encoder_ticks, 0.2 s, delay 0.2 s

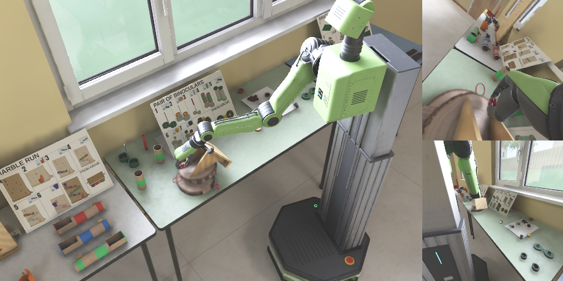R joints 25 6 67 -53 -3, 632 -232 98, 4 -14 -99, 100 0 4, 6, tips 15 36 122, 15 70 126, 7 45 63, -10 42 56. Torso joints 779. Base. Camera 812 1014 1480, -17 -69 -70, -95 30 -6
2331,2120,2809,1449,2014,6,15,36,122,15,70,126,7,45,63,-10,42,56,779,0,0,2048

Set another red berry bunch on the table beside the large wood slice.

2359,2107,2688,1526,1941,0,16,41,121,17,53,122,7,45,63,-10,43,56,779,0,0,2048
